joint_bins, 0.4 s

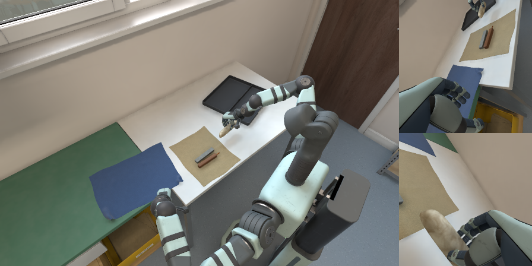R joints 139 51 39 122 50 15 -27, 495 -261 871, 1 -1 -100, 100 -2 1, 21, tips 13 15 105, 20 49 106, 3 48 106, -11 46 102. L joints 150 77 44 120 58 -17 -86, 428 291 910, 0 1 -100, -71 70 0, 40, tips 13 -13 105, 17 -66 105, 3 -66 106, -11 -66 102. Torso joints 614. Base. Camera 44 553 1875, 41 -51 -76, -79 -62 -1

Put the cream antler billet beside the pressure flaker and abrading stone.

106 62 158 124 144 129 206 20 128 128 128 128 128 128 128 128 128 128 128 128 128 128 128 128 128 128 128 128 128 128 128 128 128 128 128 128 128 128 128 128 129 128 128 128
